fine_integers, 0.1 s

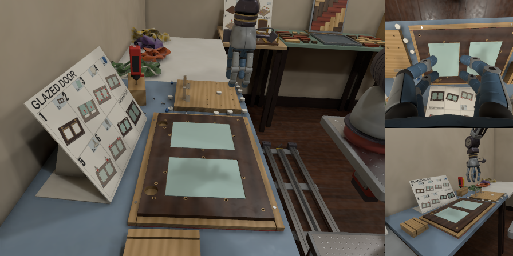R 654 -101 1058, 0 0 -100, 0 100 0, 43, tips 19 -30 146, 18 30 147, -18 30 147, -18 -30 147. Base. Camera 800 666 1356, -3 -85 -53, -100 0 5
65352,-10138,105817,-59,-31392,-13,4349,1851,-2956,14625,1842,2993,14665,-1842,2987,14666,-1842,-2984,14664,0,0,0

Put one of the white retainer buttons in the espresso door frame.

65356,-10198,105808,-59,-31389,-35,4382,1851,-2931,14632,1842,2990,14669,-1842,3030,14666,-1842,-3018,14670,-1,-3596,-1
